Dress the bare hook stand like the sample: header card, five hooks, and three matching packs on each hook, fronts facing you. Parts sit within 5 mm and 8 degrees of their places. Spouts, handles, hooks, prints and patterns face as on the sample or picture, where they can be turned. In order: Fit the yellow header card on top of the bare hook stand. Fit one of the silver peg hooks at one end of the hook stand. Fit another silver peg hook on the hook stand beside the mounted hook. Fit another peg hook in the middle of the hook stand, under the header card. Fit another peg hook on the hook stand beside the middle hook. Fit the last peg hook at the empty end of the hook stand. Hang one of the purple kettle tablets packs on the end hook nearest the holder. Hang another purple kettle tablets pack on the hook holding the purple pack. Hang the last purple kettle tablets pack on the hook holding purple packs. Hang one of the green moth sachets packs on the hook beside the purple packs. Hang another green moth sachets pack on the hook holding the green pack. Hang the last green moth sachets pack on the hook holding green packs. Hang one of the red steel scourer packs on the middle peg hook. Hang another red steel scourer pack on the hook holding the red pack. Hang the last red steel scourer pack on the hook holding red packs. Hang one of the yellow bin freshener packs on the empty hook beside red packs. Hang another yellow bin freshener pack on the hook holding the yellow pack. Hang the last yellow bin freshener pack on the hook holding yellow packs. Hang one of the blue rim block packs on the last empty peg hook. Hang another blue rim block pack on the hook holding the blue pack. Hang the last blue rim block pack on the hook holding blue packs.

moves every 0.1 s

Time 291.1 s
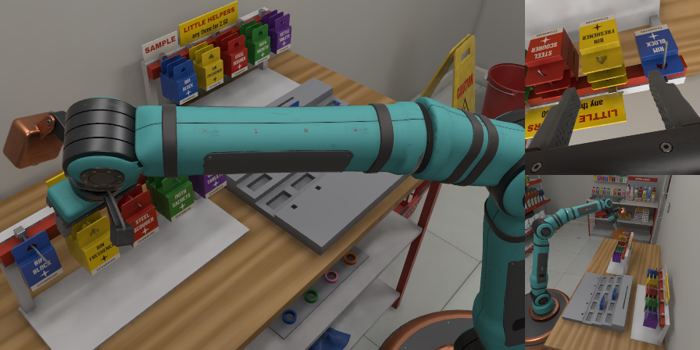C542 R445645386466588532431501427069

R553505542499500499500
R552507543
R551507544
R551508545
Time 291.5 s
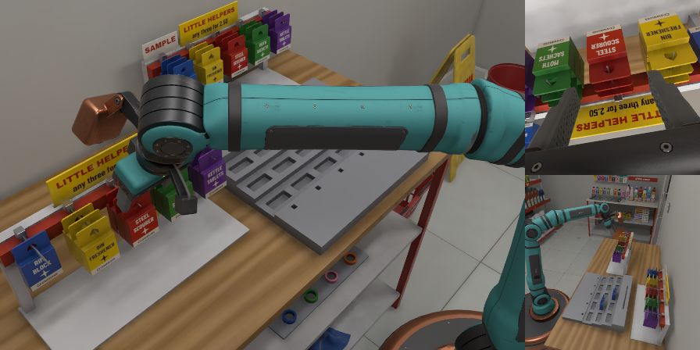C542 R462647401467589532431500427069

R550509545
R549510546
R548511547
R548511547500501499500
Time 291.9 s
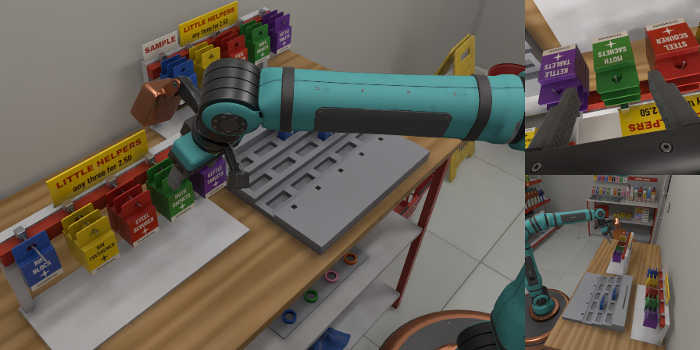C542 R479651418467589531432500427069

R547512547
R546513547
R545514548500500499500
R545514548
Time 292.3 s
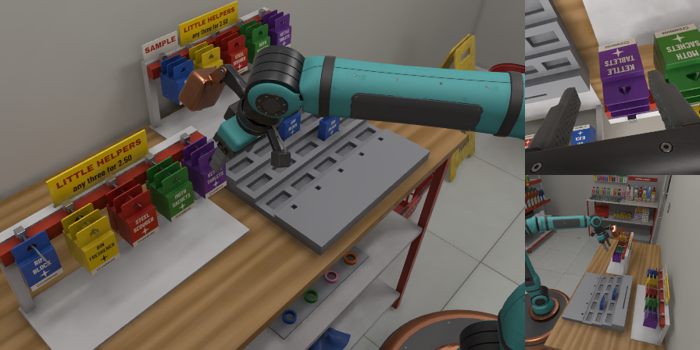C542 R495656435468589531431500427069

R544514549
R544515549500500500500
R543516549
R542516549
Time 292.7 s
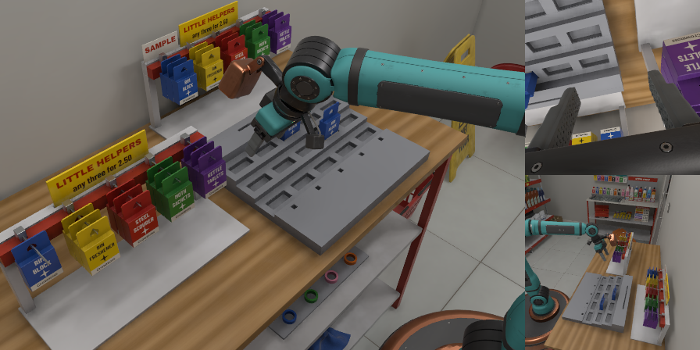C542 R510662453468590530432500427069

R542516549500501499500
R542517550
R542517550
R542517550500500499500
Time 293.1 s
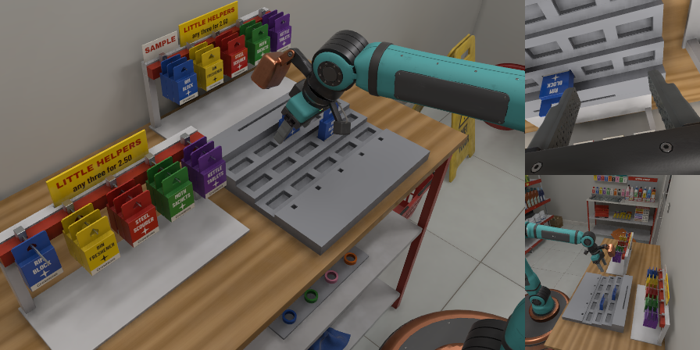C542 R525668470468590530431500428069

R541516550
R541517550
R541517550
R540516548
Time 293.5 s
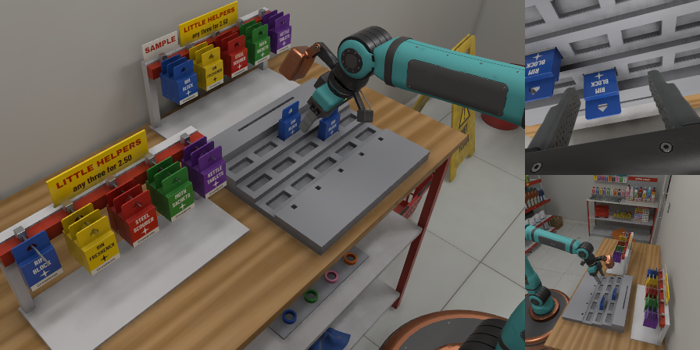C542 R539675489469590529431500427069

R538516546500500499500
R534514542
R529512535
R523509527500501499500
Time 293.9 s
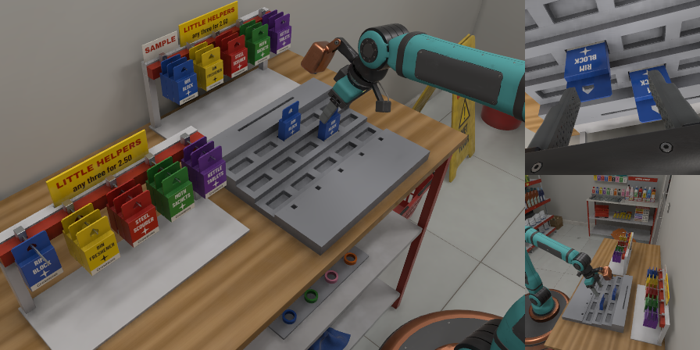C542 R551680504469591529432500427069

R516506519
R510503511
R505500505
hold
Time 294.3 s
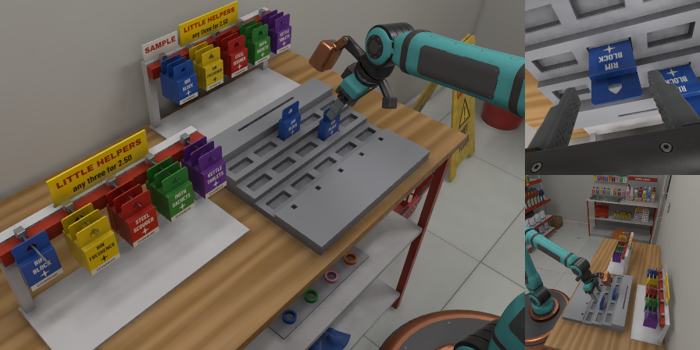C542 R555682509470591529431500428069

hold
R501499499
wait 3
R500499497
hold
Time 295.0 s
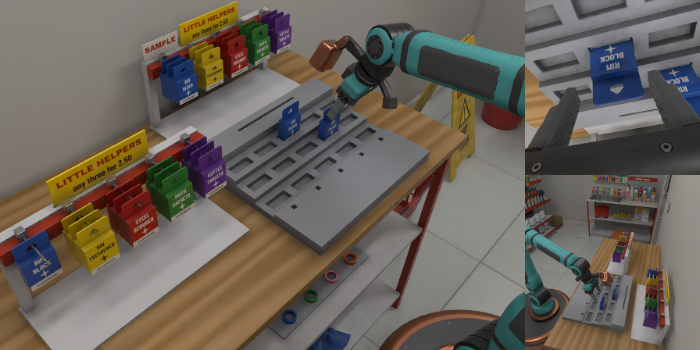C542 R555682509470591529431500428069

hold
hold
hold
R498504501
R497510503
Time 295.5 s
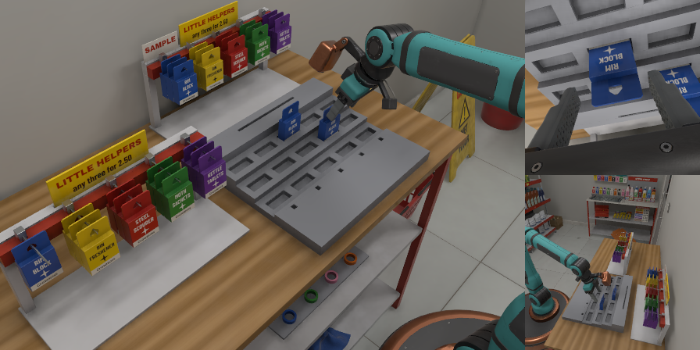C542 R555683509470591529431500428069

R494519506500500501500
R492524507
R492525508
R493522507
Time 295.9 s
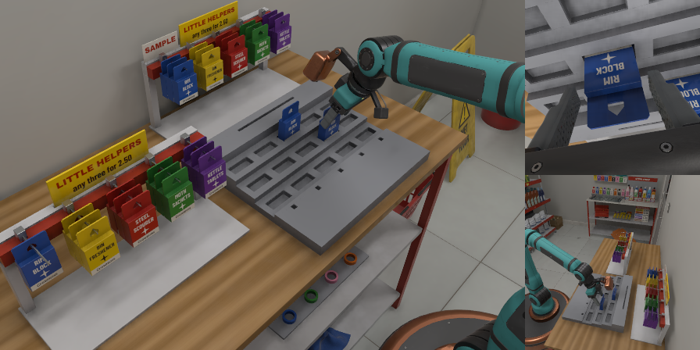C542 R552692512469591529431500428069

R495516505
R496511503
R498505501
hold
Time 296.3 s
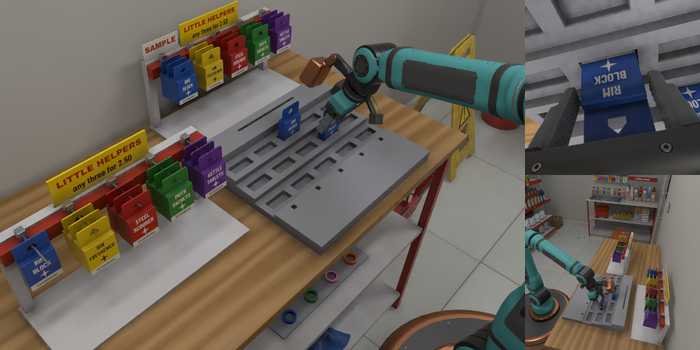C542 R551696514469591529431500428069

hold
R500499499501499500497
hold
R500499499500500500497
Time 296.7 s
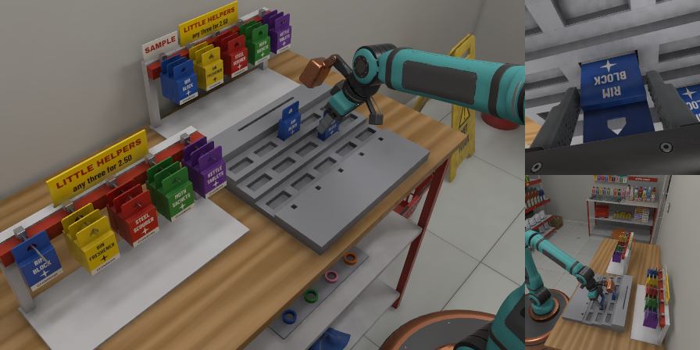C542 R550696514469590530431500427063

hold
R501498499500500500497
hold
R501498499500500500497
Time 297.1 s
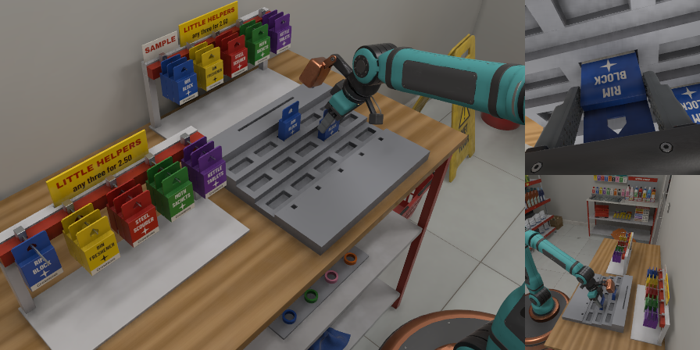C542 R551696514469590529431500427058

hold
R500499499500500500497
hold
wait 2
R501491499
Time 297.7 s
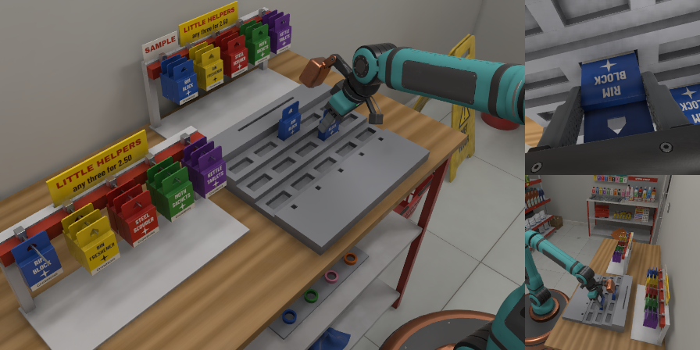C542 R550696514469591529431500427057

R500482498
R497472493
R492468487
R483473475
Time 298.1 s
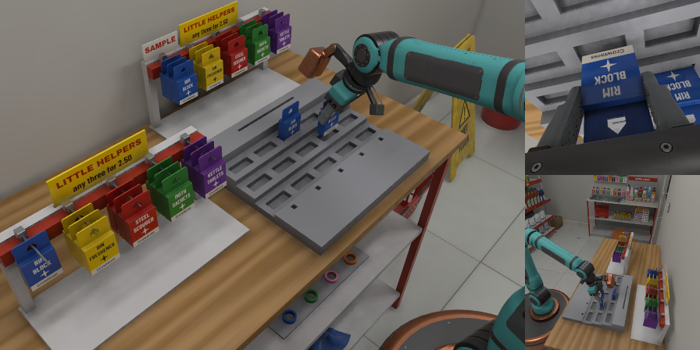C542 R549687511469591529431500427057

R475481464
R467489454
R463492448
R461494446
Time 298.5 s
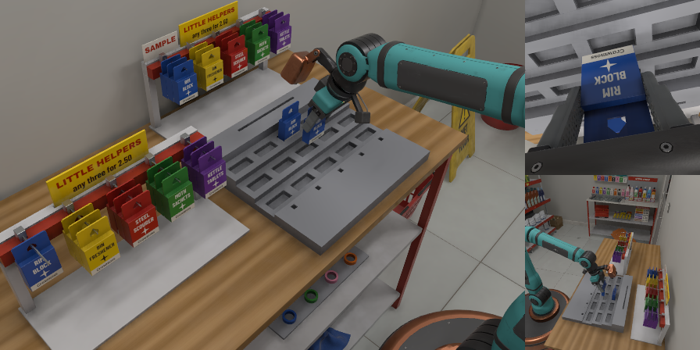C542 R537683495470591530431501427057

R461493445
R461493445
R461493445
R461494445
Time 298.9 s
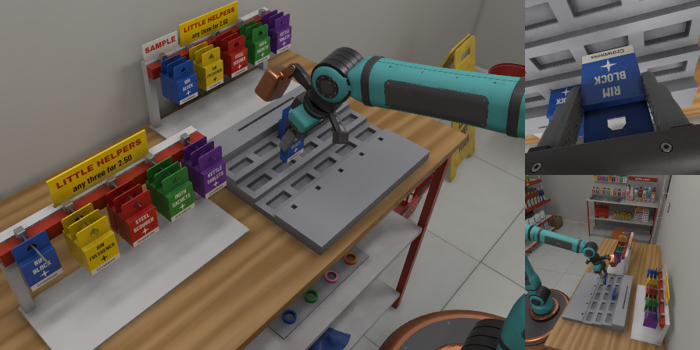C542 R524681476470591530431501428057

R461493445499500500500
R460493445
R460493445
R459494446
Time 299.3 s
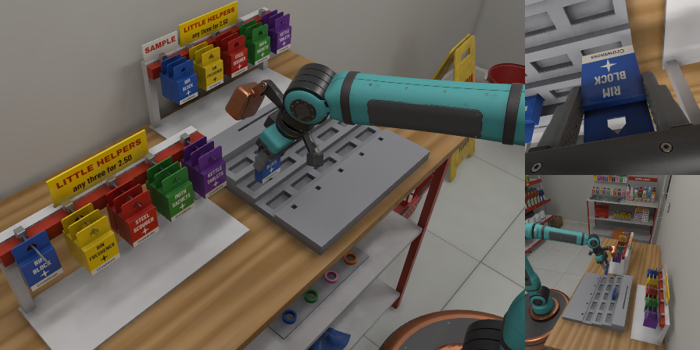C542 R510679456470591530431501428057

R459494446
R458494447
R458494447499499500500
R457494448
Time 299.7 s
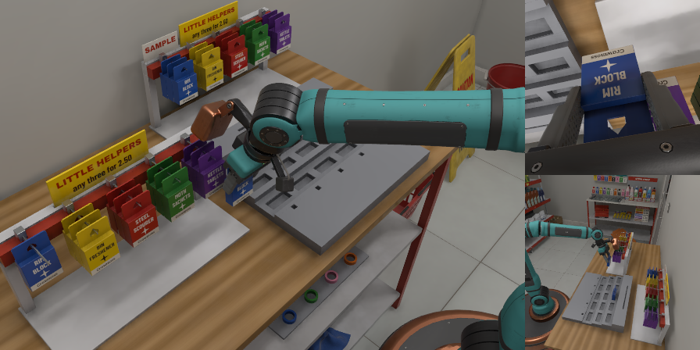C542 R495677437470591529431501427057

R457494448
R456493449
R456493449499500500500
R455494450
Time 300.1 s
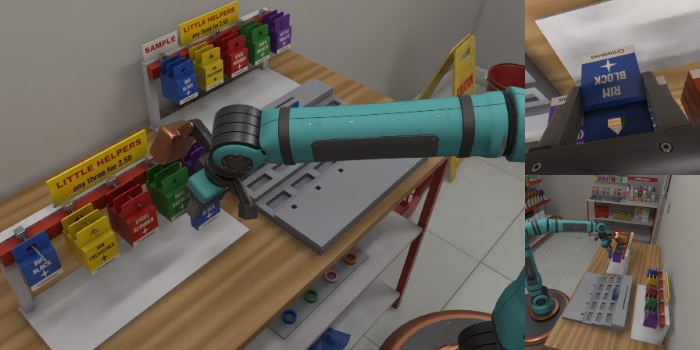C542 R480675419471591529431501427057

R455494451
R455493452
R454493452
R453493453
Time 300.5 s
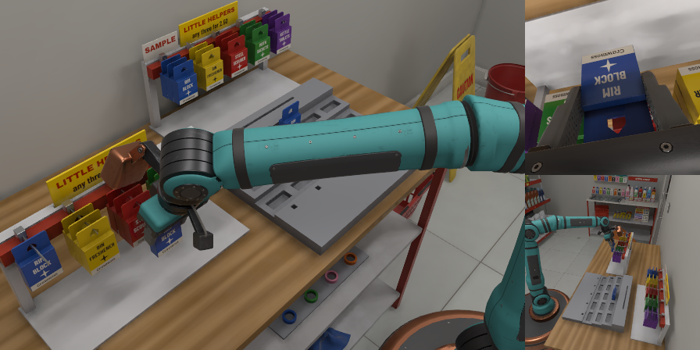C542 R463673401471591529431501427057

R453494454499500500500
R452494455
R452493455
R453493458
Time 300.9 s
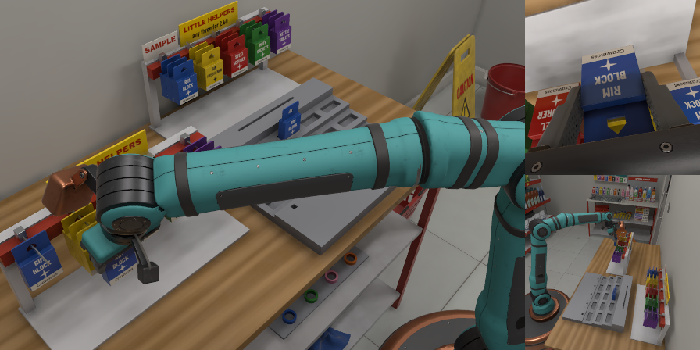C542 R446671385471592528431501427057

R457494462
R463495468
R469495474
R477495481
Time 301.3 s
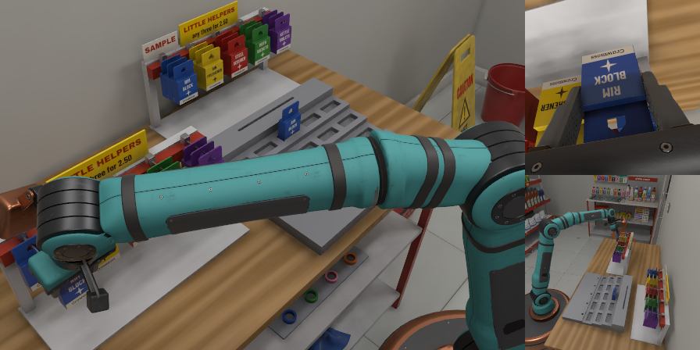C542 R433670373471592528431501427057

R485496488
R492497494
hold
hold
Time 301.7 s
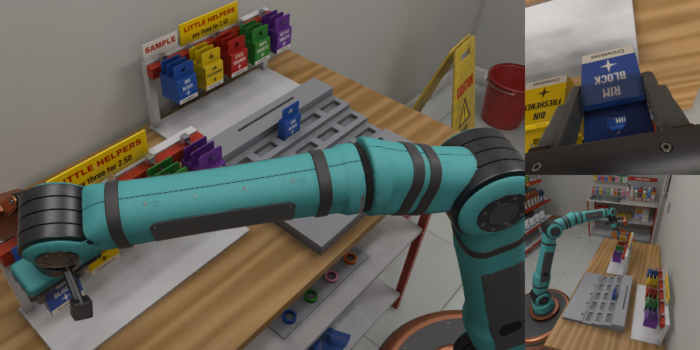C542 R429670371471592528431500427057

hold
hold
hold
R502498501
R502498502
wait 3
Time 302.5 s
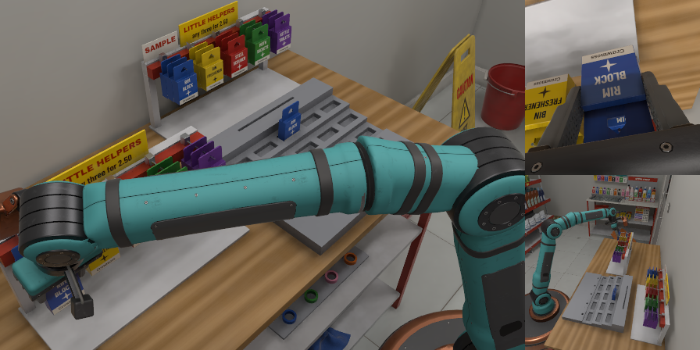C542 R430669371471592528431500427057

R496498506
R489498512
R483500519
R480502521
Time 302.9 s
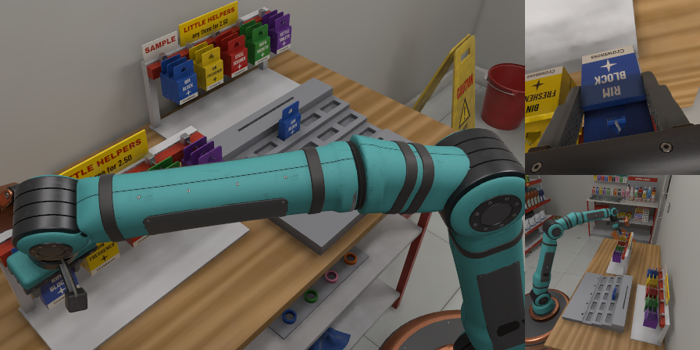C542 R426669374471592528431500427057

R483503519
R488502513
R494502508
hold
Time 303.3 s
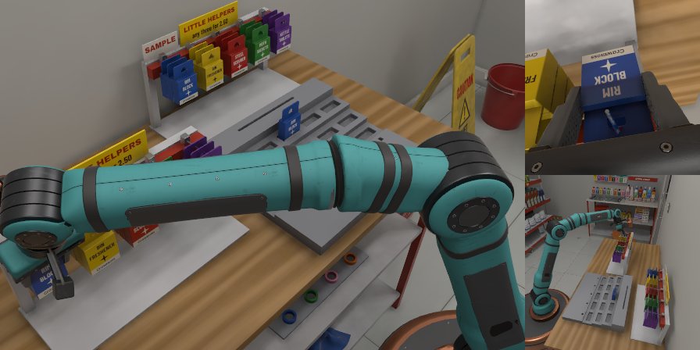C542 R421671379471592528431500427057

hold
hold
R502498500500500500512
hold
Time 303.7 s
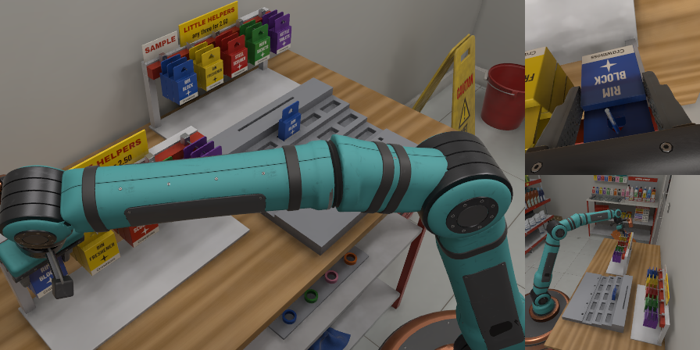C542 R421671380471592528431500427068

hold
R501498501
R501497500
R504491498
R507481495
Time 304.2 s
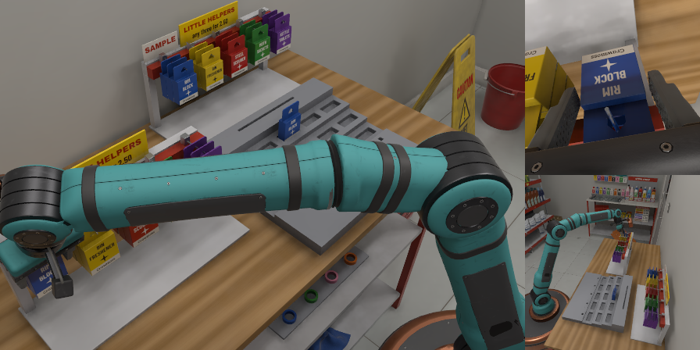C542 R421671379471592528431500427069

R511467491
R515456488
R519449488
R524447491
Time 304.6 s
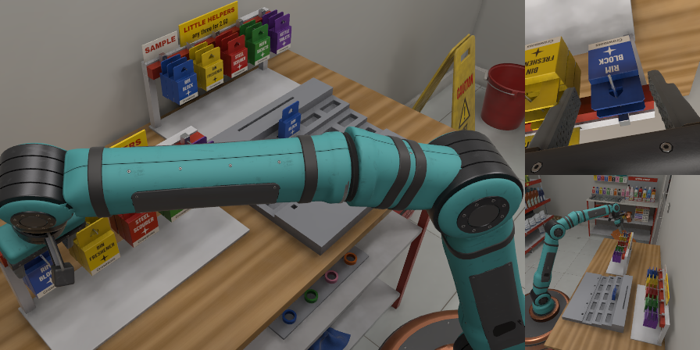C542 R425657376471592528431500427069

R529453503
R533464516
R537478532
R540489543
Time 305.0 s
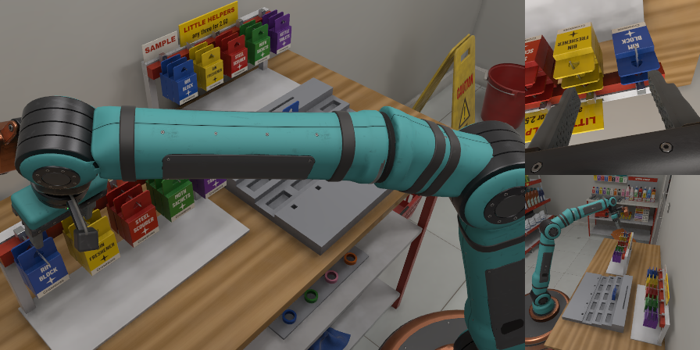C542 R436644380471592528431500427069

R543496551
R544499553
R543500554501500501500
R543500553
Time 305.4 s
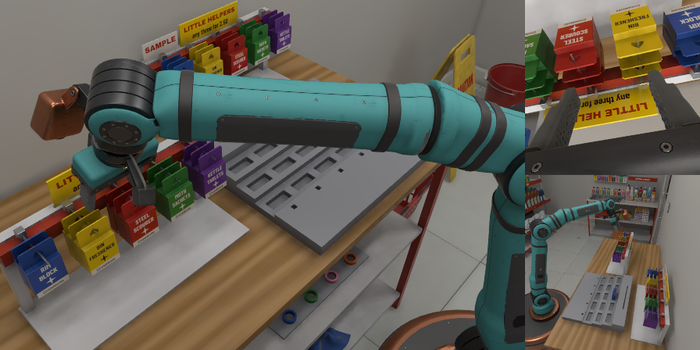C542 R450643398471591528431500427069

R543500554
R543501554
R542503554
R542504553
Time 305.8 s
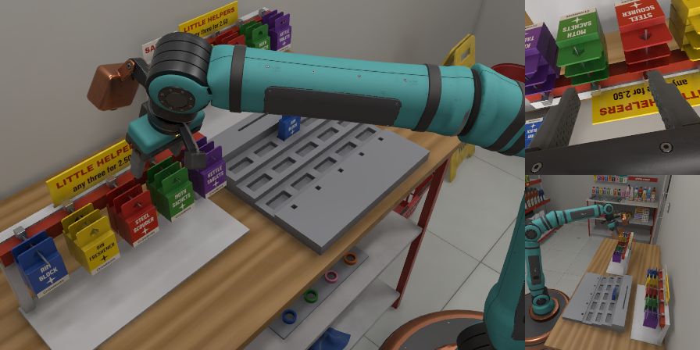C542 R465644418470591528432500427069

R543506553
R543507553
R542508553
R542509553
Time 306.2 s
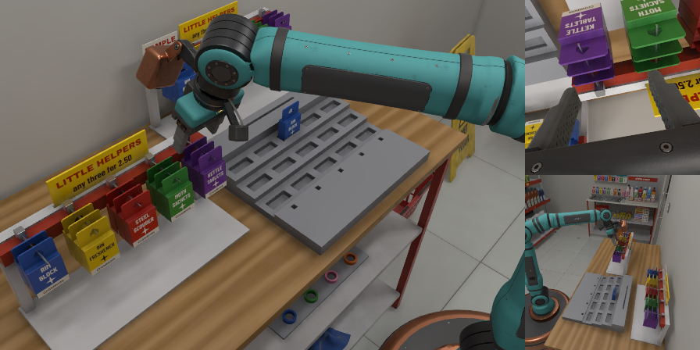C542 R479647437470591528432500427069

R542511552
R542513552
R541515551
R541516551
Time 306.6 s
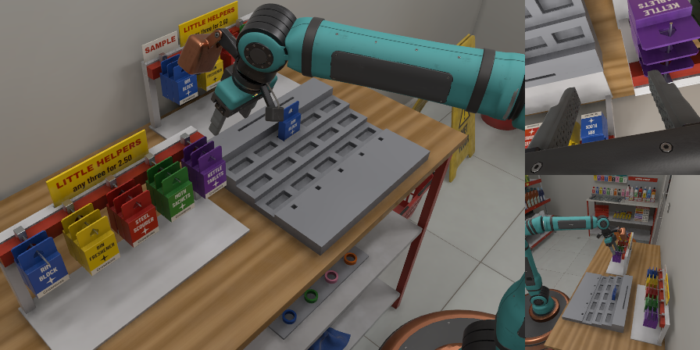C542 R493652456470591528432500427069

R541518550
R540520550
R540522550501500500500
R539523550
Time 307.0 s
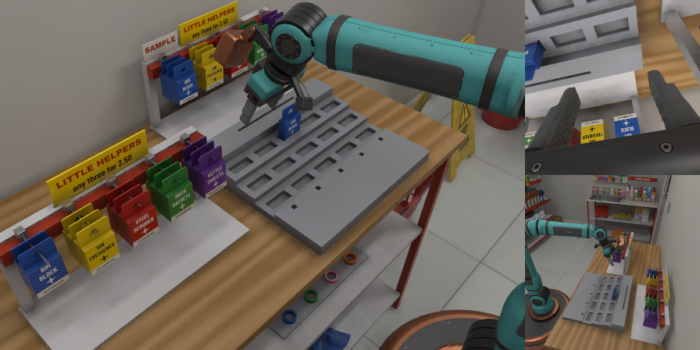C542 R507659474470591528432500427069

R539525548
R538526547
R536528545
R533527541
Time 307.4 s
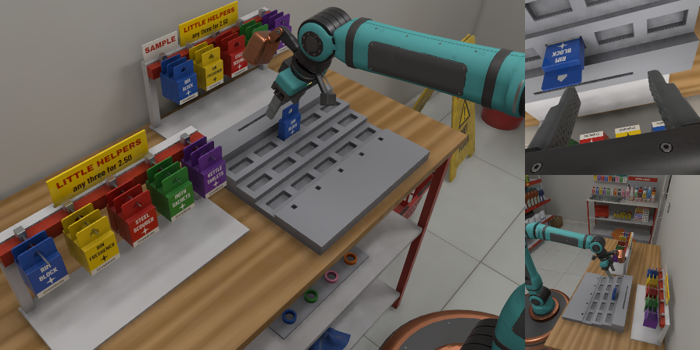C542 R520669491469591528432500427069

R529524535
R523520528
R517515520
R512510513
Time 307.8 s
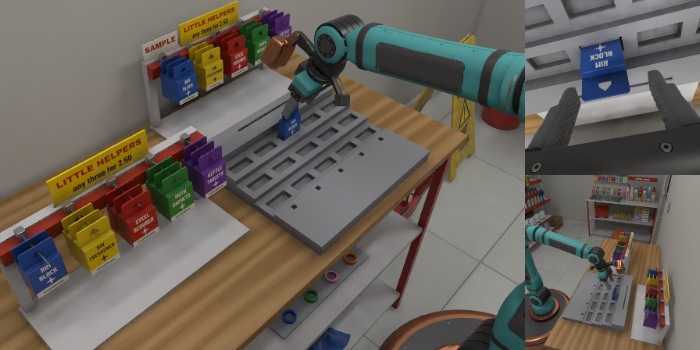C542 R528677503470591528432500427069

R507505507
hold
hold
hold
hold
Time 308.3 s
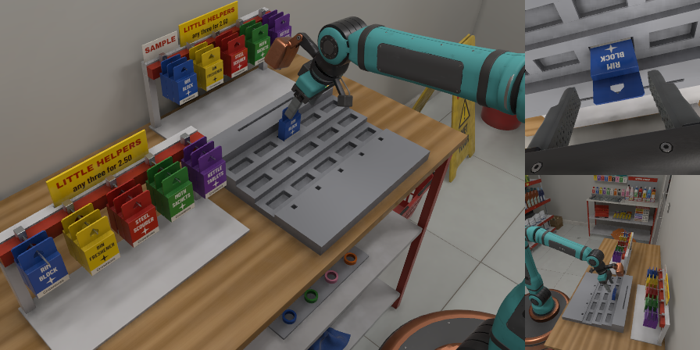C542 R530679505470591529432500427069

hold
R500499498
R499499497
hold
hold
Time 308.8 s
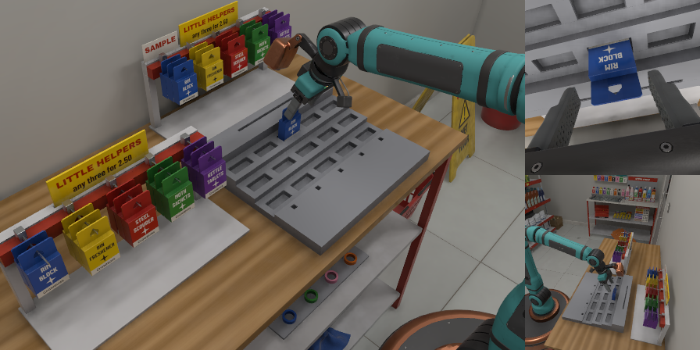C542 R530679504470591529432500427069

R501499499
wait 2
R499504501500500501500
R497510503
R495518505501500501500
R493523507
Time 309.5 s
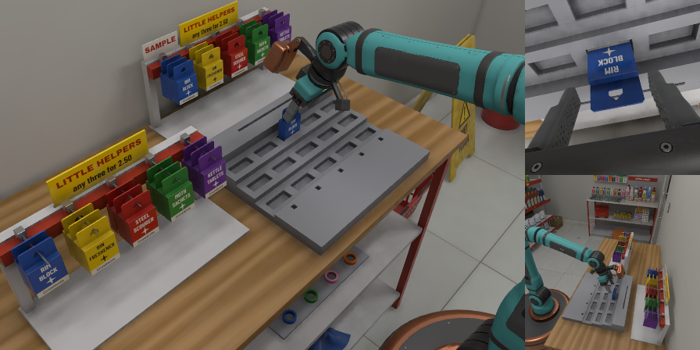C542 R529682505469591529432500427069

R492524507
R493522507
R495517505
R497512503
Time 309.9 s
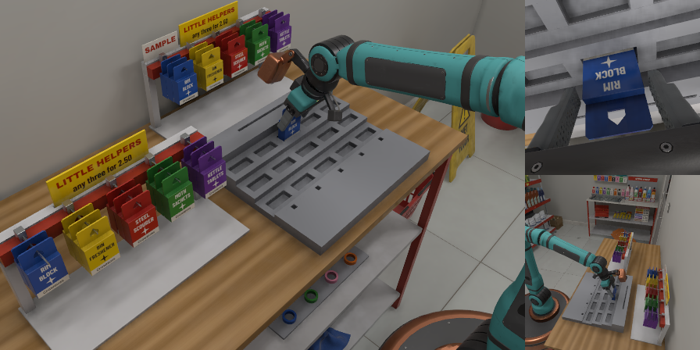C542 R526691508469590529432500427069

R498505501
R499501500
hold
R501499499500500500497
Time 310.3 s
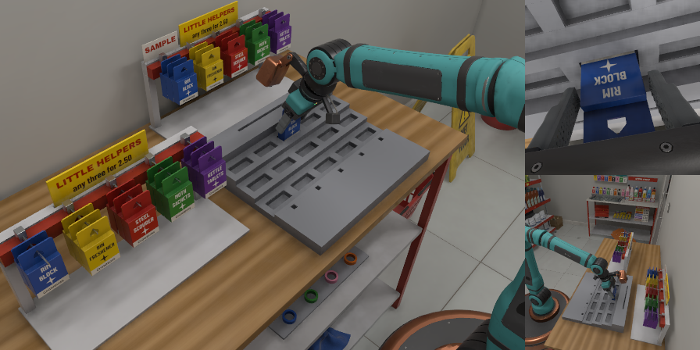C542 R525692509469590529432500427069

hold
R501499499500500500497
hold
R500498499500500500497
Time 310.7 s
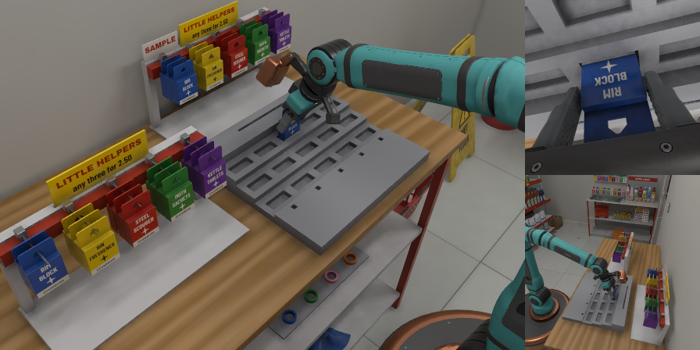C542 R525693509469590529432500427063

hold
R500498499500500500497
hold
R501499499500500501497
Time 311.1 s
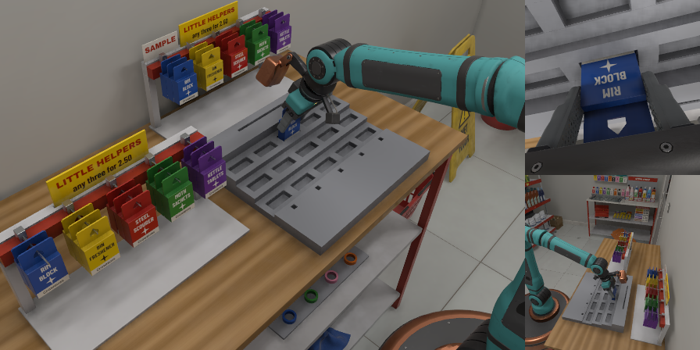C542 R525692509469591529432500427058

hold
hold
hold
R500491499
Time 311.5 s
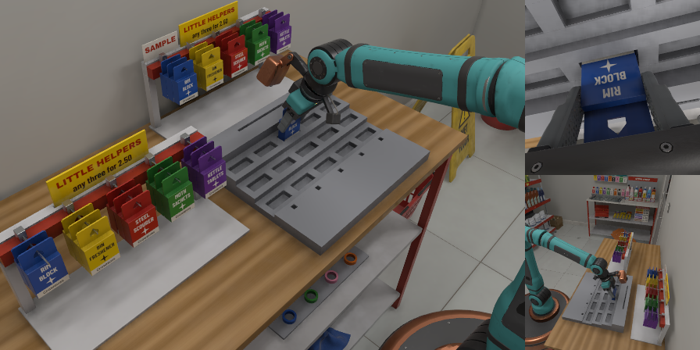C542 R525692509468590529432499427057

R500482498
R500471494
R499468487
R497474476
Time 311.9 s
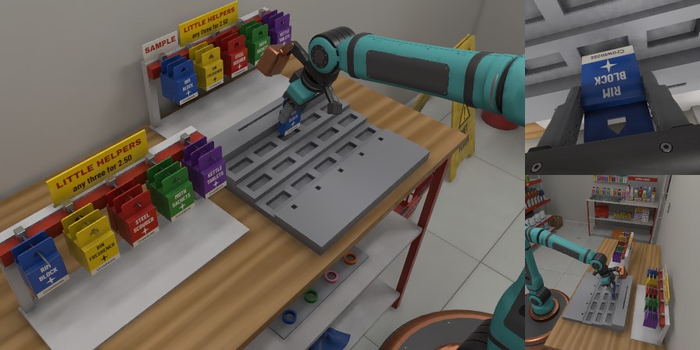C542 R525683506468590529432499427057

R494483464
R490491451
R486493441
R483494437500500499500
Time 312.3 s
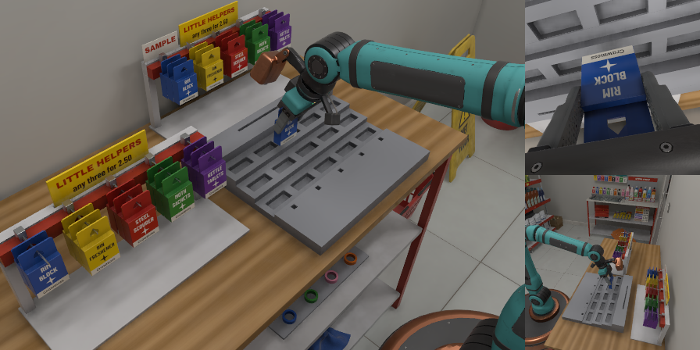C542 R521680489468590529431500427057

R481495435
R478495436
R476495437
R474495438
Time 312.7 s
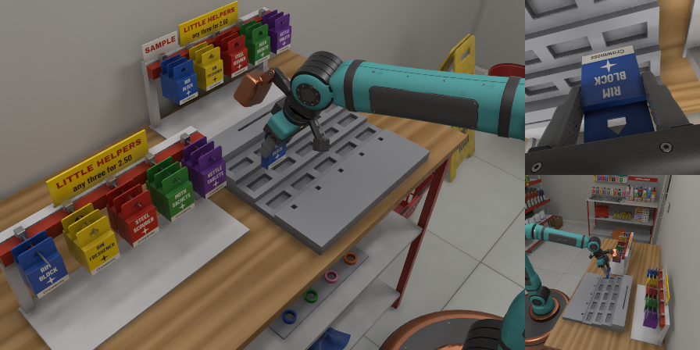C542 R514679466470590530431501427057

R472494439
R469494440
R467494441
R464494442498500500500
